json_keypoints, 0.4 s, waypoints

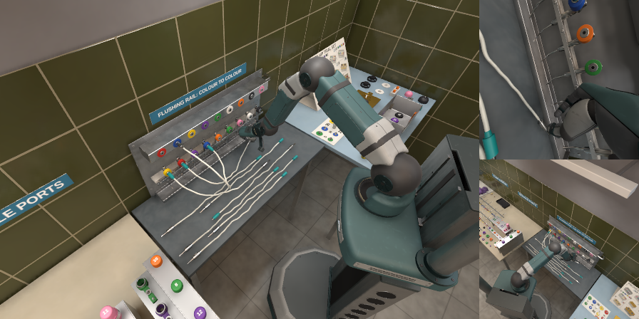R 544 -386 76, -5 -44 -90, 99 -14 2, 7, tips 15 31 125, 16 62 125, 7 44 74. Base. Camera 335 516 983, 18 -63 -75, -96 -28 1
{"arm": {"points": [549.4, -333.5, 183.5, 530.4, -384.4, 75.6, 557.5, -388.1, 76.0], "thumb": [15.0, 30.7, 124.5], "index": [15.5, 62.2, 125.2], "middle": [6.5, 43.8, 74.3]}, "base": [0.0, 0.0, 0.000]}

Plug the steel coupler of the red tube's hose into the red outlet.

{"arm": {"points": [568.1, -361.1, 174.1, 545.1, -404.5, 63.8, 572.0, -409.8, 63.7], "thumb": [15.0, 30.0, 124.2], "index": [14.9, 62.3, 125.2]}, "base": [-0.1, 0.0, 0.000]}
